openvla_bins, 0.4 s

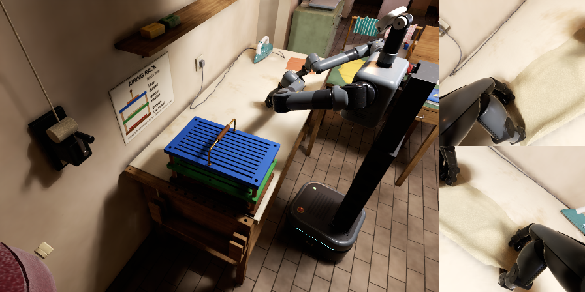R 524 -390 1880, 19 80 57, -81 -21 56, 58, tips 17 9 123, 27 83 125, 6 84 125, -16 85 121. L 360 -260 1742, 20 80 57, 81 20 -55, 59, tips 17 -8 123, 27 -84 125, 6 -84 124, -16 -85 121. Base. Camera 1885, 0 -72 -69

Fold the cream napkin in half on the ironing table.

123 125 130 128 128 128 162 128 128 128 128 130 128 128 128 128 128 128 128 125 126 129 128 128 128 163 128 128 128 128 127 128 128 128 128 128 128 128 128 128 128
